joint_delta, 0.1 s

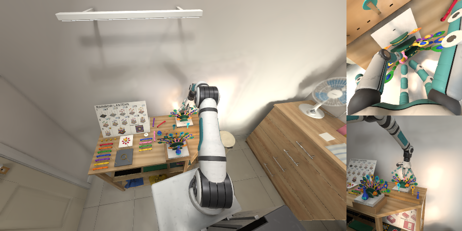R joints 21 62 63 13 55 -26, 720 -205 146, 8 17 -98, 100 -6 7, 22, tips 0 -19 146, 113 -36 129, 12 15 147, -11 16 147, -112 -36 130. Torso joints 773. Base. Camera 19 160 938, 63 -22 -74, -32 -95 0

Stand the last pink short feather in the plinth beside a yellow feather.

R484439585492467520499t500500500i499500500m500500500r499500500l498499498 B500500500
